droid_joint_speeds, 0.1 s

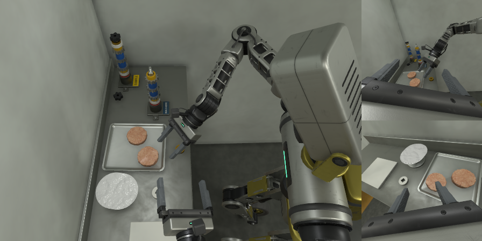R joints 87 62 -102 131 -137 40 50, 443 -116 107, 59 49 -64, 64 -77 0, 68. L joints 19 37 -7 132 -81 57 -53, 370 68 265, 25 -97 -7, -89 -20 -42, 110. Torso joints 374. Base. Camera 344 304 930, 6 -54 -84, -99 -11 0

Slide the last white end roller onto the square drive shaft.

[0.02, -0.73, -0.17, -0.42, 0.10, -0.25, -0.17, 0.38, -0.01, 0.00, 0.00, 0.00, 0.00, 0.00, -0.01, 0.00, 0.003, 0.000, 0.000, 0.00]
